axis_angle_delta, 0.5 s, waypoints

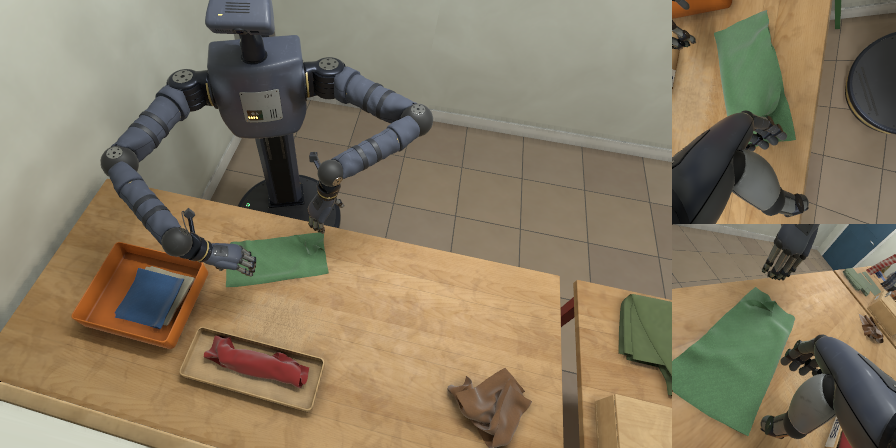R 597 -114 105, 0 1 -100, -4 100 1, 70, tips 15 4 124, 21 89 126, 4 89 125, -13 90 122, -28 91 108. L 444 180 96, -18 43 -88, -33 82 47, 76, tips 15 -1 124, 21 -91 126, 4 -93 125, -12 -93 122, -27 -94 107. Base. Camera 1190 128 1219, -53 5 -85, 11 99 -1

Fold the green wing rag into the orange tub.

right position: 0.0 3.3 -0.4; rotation: -0.62 -0.45 -0.64 0.9; gripper: 7.0; thumb: 0.0 0.0 0.0; index: 0.0 0.0 0.0; middle: 0.0 0.0 0.0; ring: 0.0 -0.1 0.0; little: 0.0 0.0 0.0
left position: 1.0 -4.6 0.1; rotation: -0.79 -0.18 -0.59 9.8; gripper: 6.7; thumb: 0.0 -0.3 0.1; index: 0.0 0.4 0.0; middle: 0.0 0.3 0.0; ring: 0.0 0.3 0.0; little: 0.0 0.2 0.1
base: 0.0 0.0 0.0
